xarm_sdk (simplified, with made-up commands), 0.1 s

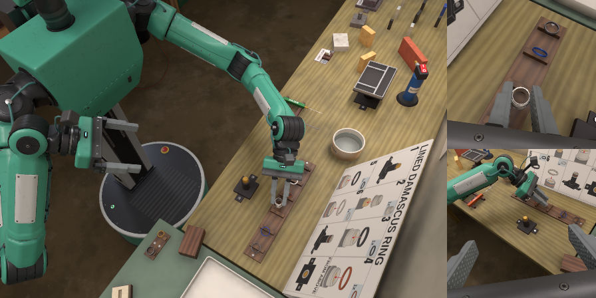R 463 -165 332, 58 62 -52, 74 -68 1, 110. L 750 18 55, 27 -65 -71, -93 -37 -1, 21. Camera 938 -356 939, -40 40 -82, 81 58 -11
right.set_servo_cartesian([462.8, -164.6, 332.2, 178.8, -58.4, 48.4])
right.set_gripper_position(850)
left.set_servo_cartesian([749.8, 17.6, 54.9, -179.5, -44.8, -68.4])
left.set_gripper_position(166)

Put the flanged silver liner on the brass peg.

right.set_servo_cartesian([462.7, -164.6, 332.3, 178.7, -58.4, 48.5])
left.set_servo_cartesian([721.2, 19.2, 80.1, -179.2, -44.9, -63.5])
left.set_gripper_position(121)
